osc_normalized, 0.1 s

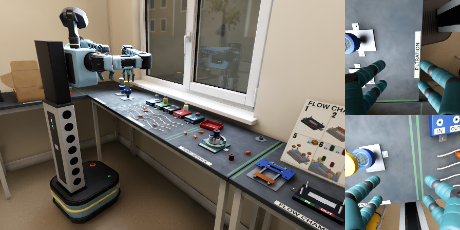R 407 -87 193, 1 2 -100, -32 -95 -2, 69, tips 19 -43 131, 19 42 131, -19 42 131, -19 -43 131. L 323 86 190, 0 -1 -100, -97 23 0, 53, tips 19 35 131, 19 -35 131, -19 -35 131, -19 34 131. Base. Camera -649 -1373 505, 74 58 -35, 63 -78 3

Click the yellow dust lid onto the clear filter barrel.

[-0.026, -0.036, -0.002, 0.000, 0.000, 0.000, -0.24, 0.000, 0.000, 0.000, 0.000, 0.000, 0.000, 0.000, 0.000, 0.000, 0.000, 0.000, 0.000, 0.000, 0.000, 0.000, 0.000, 0.000, 0.000, 0.04, 0.000, 0.000, 0.000, 0.000, 0.000, 0.000, 0.000, 0.000, 0.000, 0.000, 0.000, 0.000, 0.000, 0.000, 0.000]
